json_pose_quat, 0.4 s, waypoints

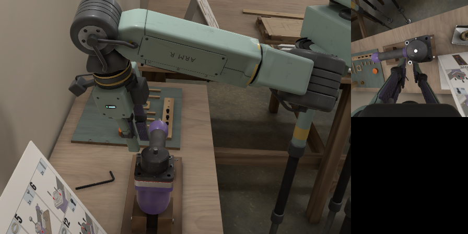R 720 129 216, -28 -13 -95, 50 83 -26, 17. Camera 898 758 666, -32 -79 -52, -94 34 6
{"arm": {"position": [0.720, 0.129, 0.216], "rotation": [0.118, -0.276, -0.948, 0.103], "gripper": 0.017}}

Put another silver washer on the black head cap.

{"arm": {"position": [0.717, -0.018, 0.179], "rotation": [0.069, -0.225, -0.962, 0.141]}}
